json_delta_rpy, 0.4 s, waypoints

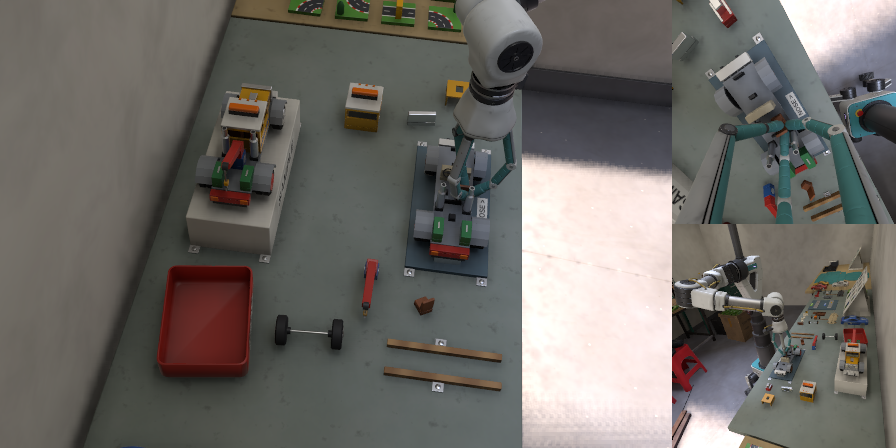R 477 -286 64, 0 0 -100, -69 73 0, 3, tips 0 -7 199, 7 4 199, -6 5 199. Camera 372 553 1016, 22 -58 -79, -92 -39 3

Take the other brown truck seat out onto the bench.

{"arm": {"position": {"x": 0.4, "y": 0.2, "z": 11.5}, "rotation": {"roll": 0.1, "pitch": -0.1, "yaw": 0.0}, "grip": 0.11, "thumb": {"thumb_x": 0.0, "thumb_y": 17.6, "thumb_z": -7.2}, "index": {"index_x": -22.6, "index_y": -13.2, "index_z": -11.1}, "middle": {"middle_x": 22.3, "middle_y": -14.8, "middle_z": -11.2}}}
